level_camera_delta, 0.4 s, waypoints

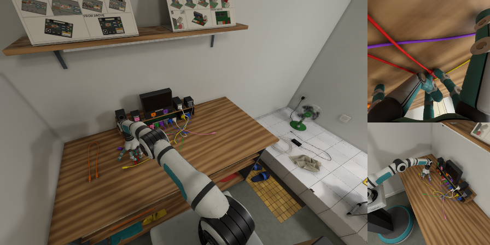R -324 854 568, 16 95 -28, 48 -32 -82, 30, tips 0 28 100, 112 -36 129, 12 17 148, -12 16 147, -111 -36 129. Base. Camera 865, 0 68 73, 100 0 0

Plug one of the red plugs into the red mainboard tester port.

R500500500500500500482t500500499i499500500m496495500r505495501l500500500 B500500500
